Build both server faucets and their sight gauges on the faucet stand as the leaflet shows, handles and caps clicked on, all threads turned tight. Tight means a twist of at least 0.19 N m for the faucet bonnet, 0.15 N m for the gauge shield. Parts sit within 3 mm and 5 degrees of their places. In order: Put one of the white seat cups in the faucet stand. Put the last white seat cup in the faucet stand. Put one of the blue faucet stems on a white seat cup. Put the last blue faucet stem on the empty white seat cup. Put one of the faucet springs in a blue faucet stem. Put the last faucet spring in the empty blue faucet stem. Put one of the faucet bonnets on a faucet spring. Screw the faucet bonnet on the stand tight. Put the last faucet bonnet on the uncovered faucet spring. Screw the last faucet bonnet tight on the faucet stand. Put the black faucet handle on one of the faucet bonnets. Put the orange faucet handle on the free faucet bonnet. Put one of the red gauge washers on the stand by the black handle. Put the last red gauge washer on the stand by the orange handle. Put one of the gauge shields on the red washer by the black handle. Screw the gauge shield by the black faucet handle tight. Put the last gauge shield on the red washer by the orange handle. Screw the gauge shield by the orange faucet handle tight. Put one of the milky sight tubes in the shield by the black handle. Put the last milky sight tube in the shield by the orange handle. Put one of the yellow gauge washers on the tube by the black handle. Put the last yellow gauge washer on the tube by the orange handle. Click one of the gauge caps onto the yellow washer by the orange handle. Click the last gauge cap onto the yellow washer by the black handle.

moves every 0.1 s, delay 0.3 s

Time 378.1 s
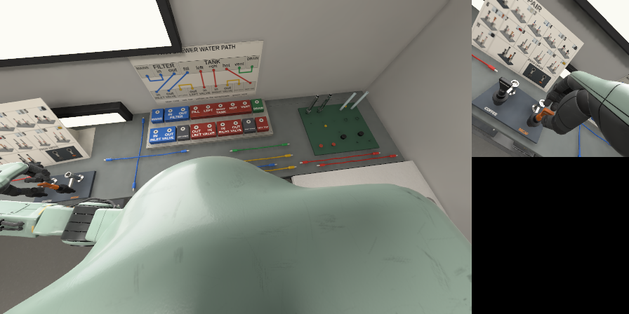C565 R320644287500600500486501599020t519537648i531575650m508575650r487549579e411610252

Rt500504500i500495500m500495500
Ri500494500m500495500
Rt500499500m500499500
Rt501505499i499497499m500499499
Rt501511497i499497498m499497498r500500497
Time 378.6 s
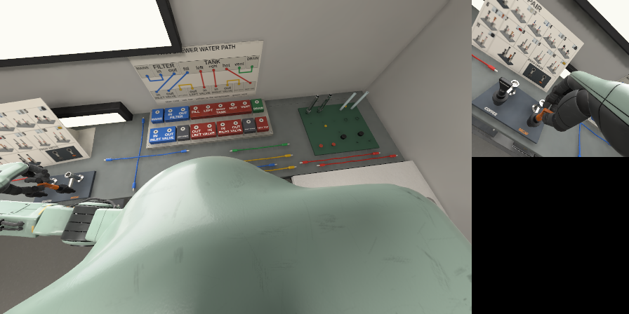C565 R320644287500600500486501599006t519542649i531567650m508569650r487549579e411610252

Rt502514495i499496497m499495497
Rt501506498i500497499m500497499r500500499
Rt500497500i500499500m501500500r500500502
Rt500497501m500501501
Rt500497500i499500500m500501500
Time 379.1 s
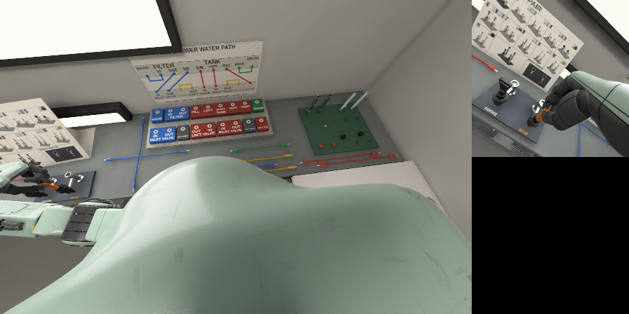C565 R320644287500600500486501599004t519544648i531566650m508567650r487549577e411610252

Rt500498500i500501500m500502500
Rt500498500i500502500m500502500
Rt500495500i500505500m500505500
Rt500497500i500508500m500505500r500500501
Rt500499500
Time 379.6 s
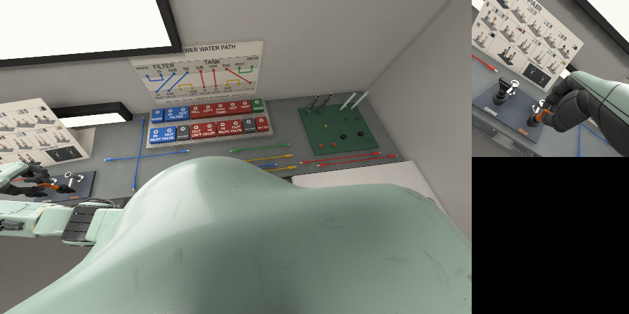C565 R320644287500600500486501599008t519540649i530566650m508569650r487549579e411610252

Rt500501500
R500499500i500501500
R500497500t500501500
R500491500
R500482500
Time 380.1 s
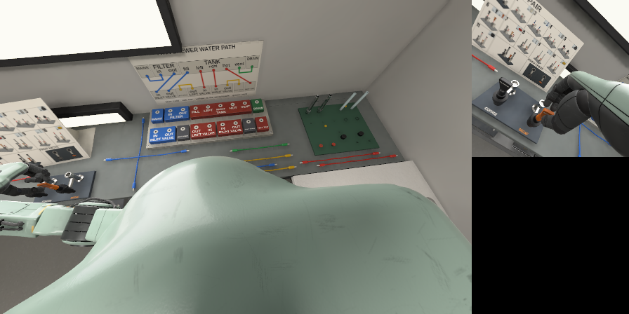C565 R320644287500600500486501599018t519537649i531574650m509574650r487549580e411610252

R501476500
R501475500
R500481500
R500491500
hold
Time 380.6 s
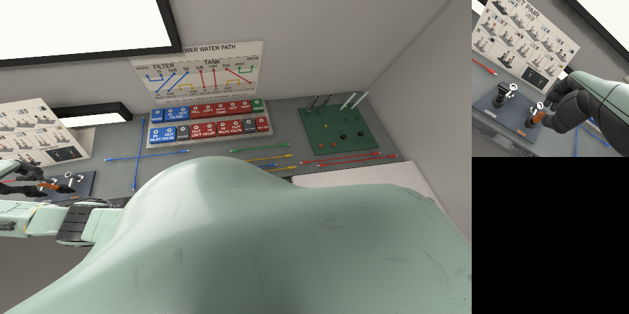C565 R320637287500600500486500599018t519538649i531575650m509574650r487549580e410608252

hold
hold
R501506501t500499500i500501500m500501500
R501512501
R500514500501501500500
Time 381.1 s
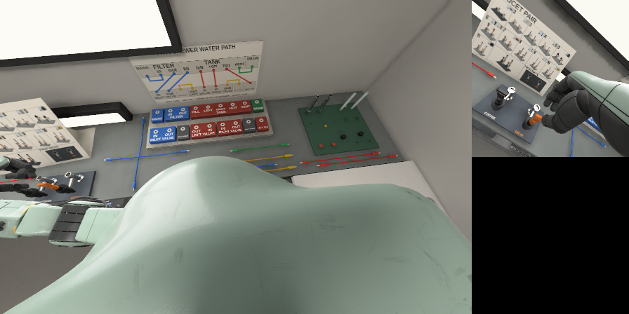C565 R320632287500600500486501599018t519538649i531575650m509574650r487549580e409606252

R500514500
R500514500
R500514500
R501513500
R501511500
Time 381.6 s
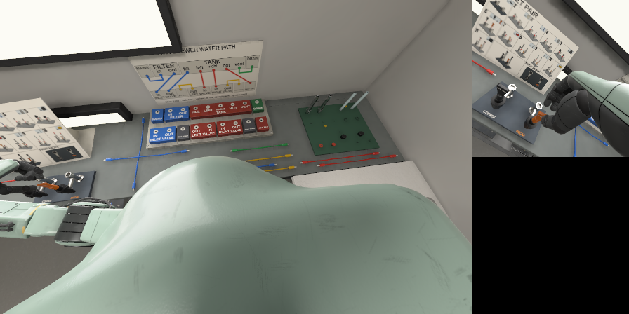C565 R320639288500600500487500599019t519537649i531575650m509575650r487549580e410608252

R500505500
R500501500
hold
Rt500504500i500496500m500496500
Rt500505500i500494500m500495500
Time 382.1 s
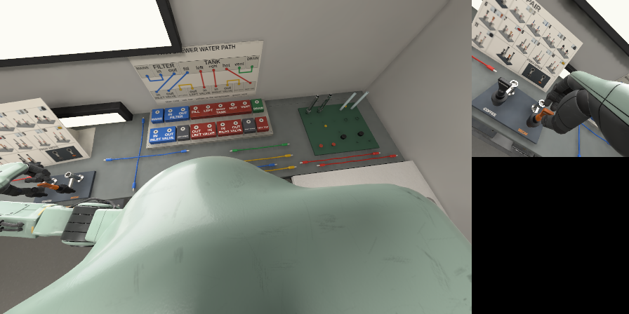C565 R320644288500600500487500599019t519537649i531575650m509575650r487549580e411610252

Rt500505500i500494500m500495500
Rt500505500i500494500m500494500
Rt500504500i500494500m500495500
Rt500504500i500494500m500494500
Rt500503499i500498499m499498499
Rt501509497i499497498m499497498r500500498
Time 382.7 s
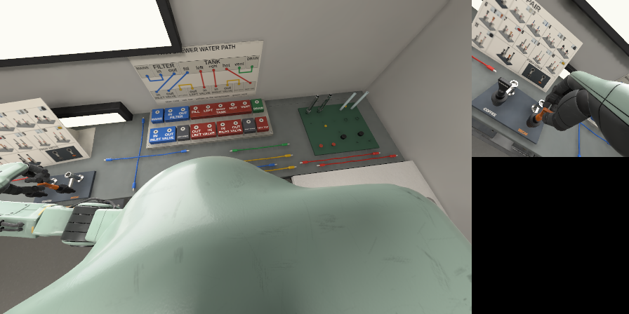C565 R320644288500600500487500599006t519543649i531568650m509568650r487549580e411610252

Rt502514495i498496497m499496497r500500496
Ri498494498m500494497
Rt501506498i500497499m500497499r500500499
Rt500499500i501499500m500500501r500500503
Rt500498500i501500500m500501500
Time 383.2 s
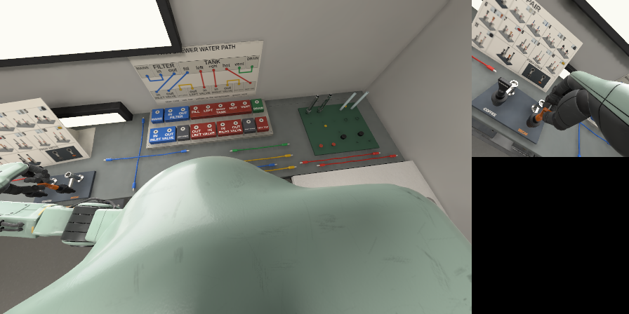C565 R320644288500600500487500599003t520544648i531567650m508567650r487549577e411610252

Ri500501500
Rt500499500m500501500
Rt500499500i500502500m500502500
Rt500495500i500505500m500505500
Ri500507500m500506500
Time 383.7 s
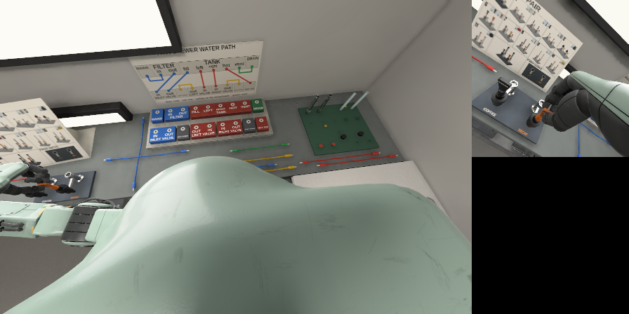C565 R320644288500600500487500599007t519542649i531568650m508568650r487549579e411610252

Rt500498500i499505500m500504500
hold
R500499500
R500497500
R500491500
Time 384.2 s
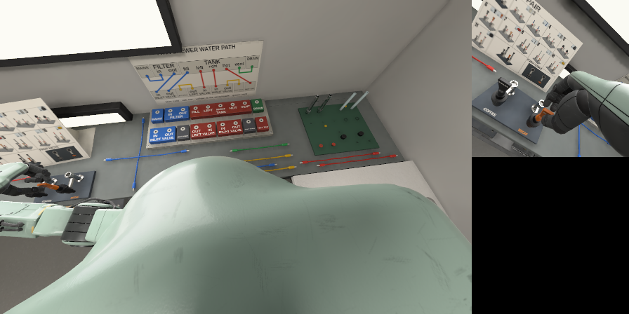C565 R320644288500600500487500599018t519537649i531574650m508574650r487549579e411610252

R500482500
R500476500
R501475500
R501481500
R500491500
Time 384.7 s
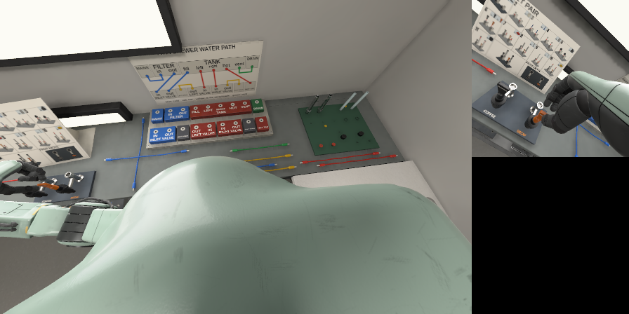C565 R320638288500600500487500599017t519538649i530574650m508574650r487549579e410609252

hold
hold
hold
hold
Rt500495502i500507502m499496497
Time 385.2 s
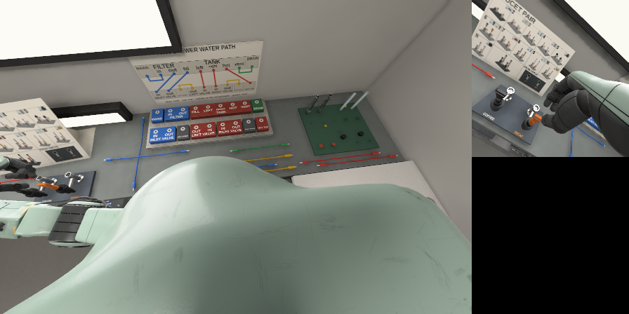C565 R320632288500600500487500599017t519538649i530574650m508574650r487549579e409606252

Rt500480503i498524503m498483482
Rt500463501i494539501m499476460
Rt500458497i494540496m501485450
Rt500469496i493526495m501497462
Ri494511496
Ri496506498m500501494
hold
